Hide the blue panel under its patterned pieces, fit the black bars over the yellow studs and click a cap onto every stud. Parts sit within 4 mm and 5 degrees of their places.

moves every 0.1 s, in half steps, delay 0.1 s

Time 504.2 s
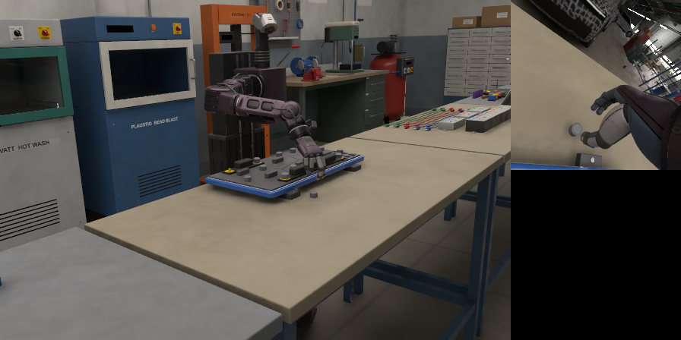C515 R539597598500600500549500413039t513514604i520565606m505565605r492533556l482534549e466544647

R498552504t500502500r500501500l501499501
R499556502t500503500i500498500r500500499
R501550503t500500501m500499500r500500501l500500501
R501536503t500504500i500494500m500496500
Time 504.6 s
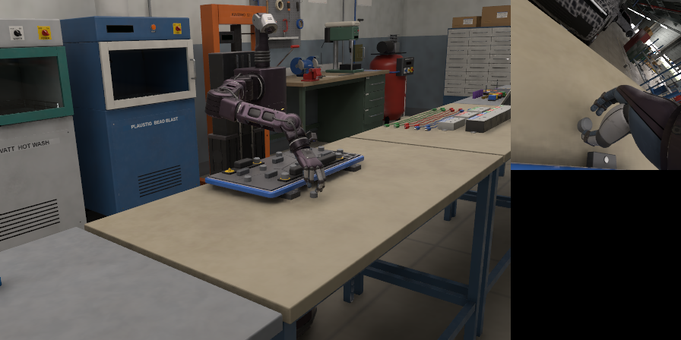C515 R539608599500600500549500413034t513516604i520563606m505564605r492534555l482533550e467547647

R499518502t500504500m500496500
Rt500505500i500494500m500496501
Rt500504500i500494500m500496500r500500499
Rt500504500i500494500m500495500
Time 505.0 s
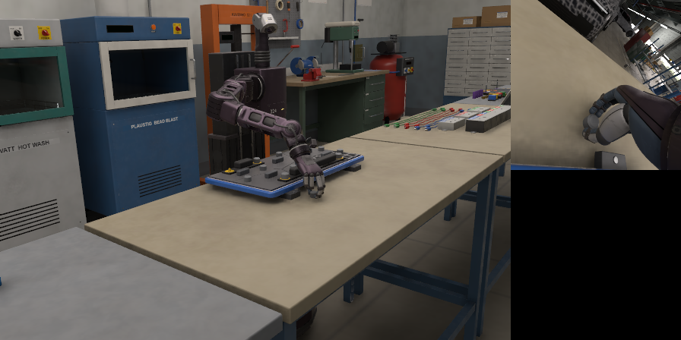C515 R539612599500600500549500413025t513521605i520557606m505559605r492534556l482533550e468549647

Rt500505500i500494500m500494500
Rt500499500i500499500m500495500
Rt500499500m500495500
Rt500505499i500496499m500499499
